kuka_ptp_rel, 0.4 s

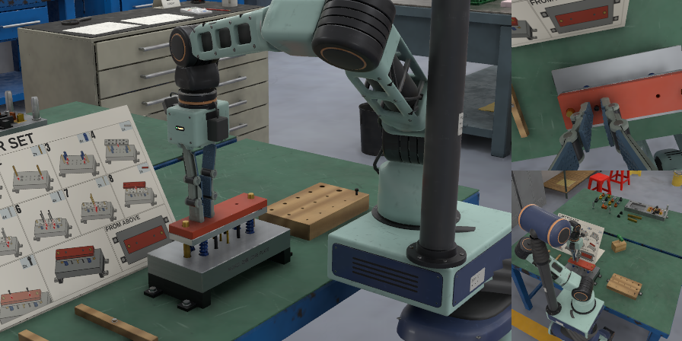R joints -107 54 -97 124 56 76 -19, 318 226 963, 0 0 -100, 7 -100 0, 16. Torso joints 320. Base. Camera -624 1220 1484, 60 -73 -32, -77 -63 -1

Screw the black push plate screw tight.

PTP_REL {A1 -1.27, A2 -11.75, A3 5.89, A4 0.19, A5 -8.84, A6 -9.57, A7 -43.43}
GRIP(7.9)
